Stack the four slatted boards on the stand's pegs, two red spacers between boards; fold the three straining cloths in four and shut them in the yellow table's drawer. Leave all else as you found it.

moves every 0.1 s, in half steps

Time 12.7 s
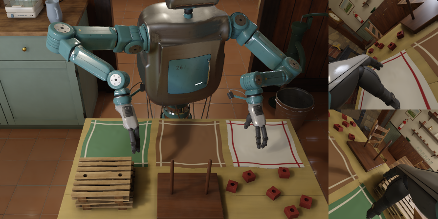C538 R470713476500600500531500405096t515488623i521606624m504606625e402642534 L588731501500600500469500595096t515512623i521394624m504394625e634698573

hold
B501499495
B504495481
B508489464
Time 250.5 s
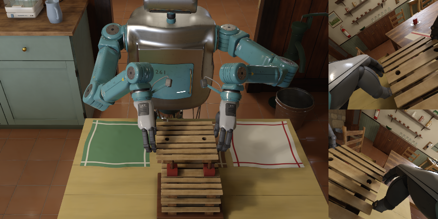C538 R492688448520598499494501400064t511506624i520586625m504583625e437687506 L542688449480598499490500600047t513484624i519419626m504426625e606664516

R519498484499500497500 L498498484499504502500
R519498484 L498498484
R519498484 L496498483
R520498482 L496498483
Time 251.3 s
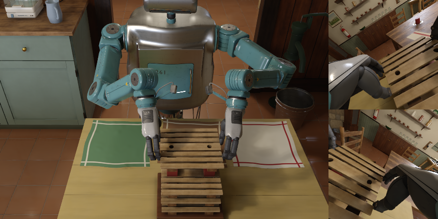C538 R495688440521598499493501400063t510506624i519586625m504583625e442683504 L546688440480598499490499600047t512484624i519419626m504426625e603664514

R517500479 L491500481
R516498483 L490500483
R515498485 L489498485
R514498488 L488498488
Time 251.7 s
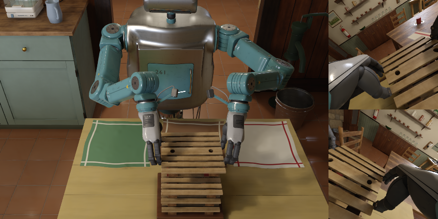C538 R496689435521598499493501400063t510506624i519586625m504583625e444681504 L547689435480598499490499600047t512484624i518419626m504426625e601664513

R514498493 L486498492
R512498496 L486498497
hold
R513498501
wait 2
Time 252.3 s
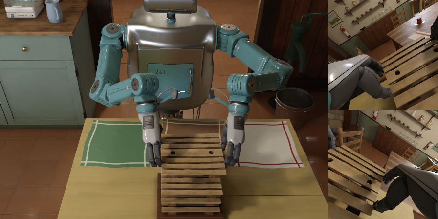C538 R497689434521598499493501400063t510506624i519586625m504583625e444680503 L547689434480598498490500599047t512484624i518419626m504426625e600664512

hold
R512498503
R512500503 L485500500
R513502501 L485502500500504500500
R513504501 L484504502
R512506503 L484506502
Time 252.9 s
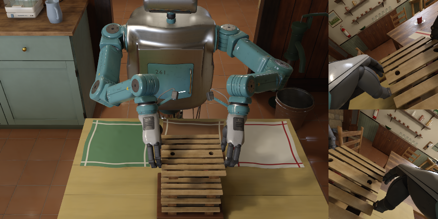C538 R496690434521598499493501400063t509506624i519586625m504583625e444681503 L546690434480598499490499599047t511484624i518419626m504426625e600664512

R512508503 L484508502
R513510501 L486508503
R513510501 L486508503
R512510503 L486508503
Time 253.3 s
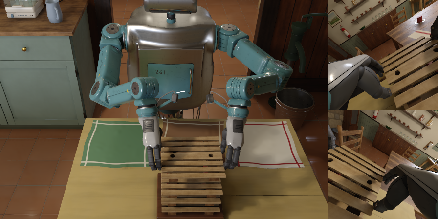C538 R496692434521598499493501400063t509506624i519586625m504583625e444682504 L546692434480598499490499599047t511484624i518419626m504426625e600666512

R512510503 L484508502
R512508503 L484510502
R512508503 L486510503
R514510503 L486510503
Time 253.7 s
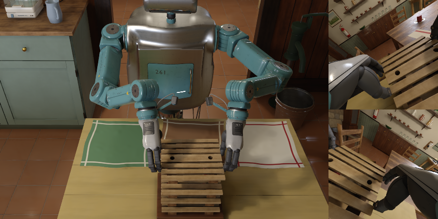C538 R496695434521598499493501400063t509506624i519586625m504583625e444684504 L546695434480598499490499599047t511484624i518419626m504426625e600667512

R512510503 L486508503
R512508503 L486508503
R512508503 L486508503
R513510501 L486510503
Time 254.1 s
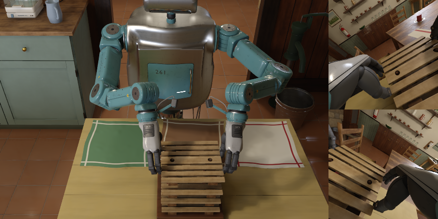C538 R496697434521598499493501400063t509506624i519586625m504583625e443685505 L546697434480598499490499599047t511484624i518419626m504426625e601668513

R513510501 L486510503
R514510503 L486510503
R514510503 L486508503
R512508503 L486508503
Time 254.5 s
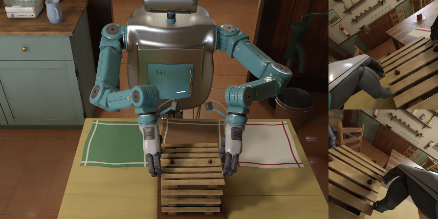C538 R496700434520598499493501400063t509506624i519586625m504583625e443687505 L546700434480598499490499599047t511484624i518418626m504426625e601669513

R512506503 L484508502
R512506503 L487506501
R514504503 L487502501
R514504503 L486502503
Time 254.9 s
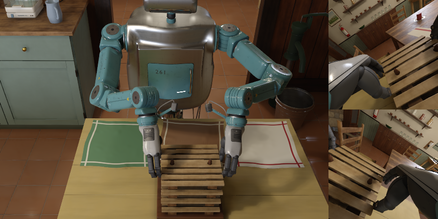C538 R496701434521598499493500400063t509506624i519586625m504583625e443688506 L546701434480598498490500599047t511484624i518419626m504426625e601670513

hold
R513504501501496498500
hold
hold
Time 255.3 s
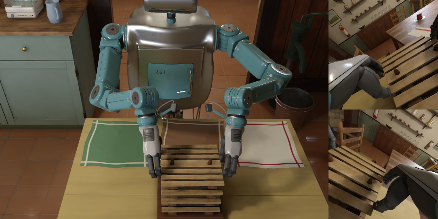C538 R496701434521598499493500400063t509506624i519586625m504583625e443688506 L546701434480598498490500599047t511484624i518418626m504426625e601670513

R507504503 L493500501
R501504503 L499500502
R490502502 L510500502
R480498501 L519496501t502509501i502493500m500493500
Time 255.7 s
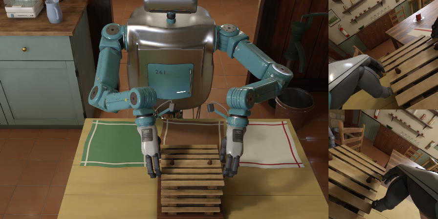C538 R495701434521598499494500400063t513507624i521585625m504583625e442689506 L547702434480598499491500600046t514484624i520420626m504426625e602671514

R472480504t502499500i500503500m500505500 L524474504t501511501m500486500
R471460507e472478495 L522452509t501504500i500498500m500493500
R469448513e458462491 L515444515t501504500i500498500m500493500
R466448519t500502500i500498500m500498500e459464494 L507444520499500497500t500499500i500501500m500500499
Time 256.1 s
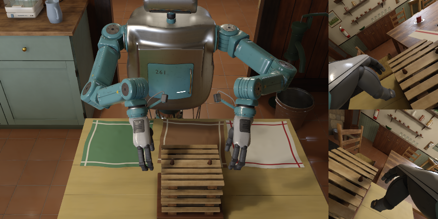C538 R489694435521598499494500400067t515506624i521588626m504588625e435684505 L552693436480598498492500600061t515491625i521415626m504415626e605667515

R465456527500498504500t500506500e466476499 L487454527500504494500i500501500
R467466534500494511500t500504500i500499500m500498500 L466466536501506492500i500501500m500503500
R464474541500492515500t500506500i500496500m500495500 L445478544501508487500t500497499i500503499m500505500
R464480546501490518500t500505500i500493500m500492500 L433484546501510483500t500495499i500506499
